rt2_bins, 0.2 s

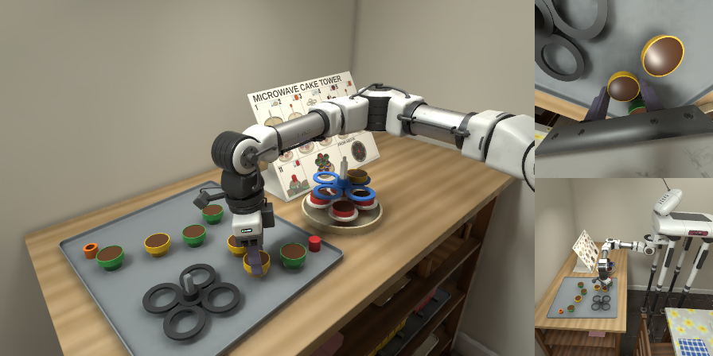R 607 300 38, -6 -8 -99, 77 -64 0, 51. Base. Camera 179 615 482, 69 -56 -46, -65 -76 -4

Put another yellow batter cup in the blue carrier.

0 127 122 141 128 128 123 146 128 128 128
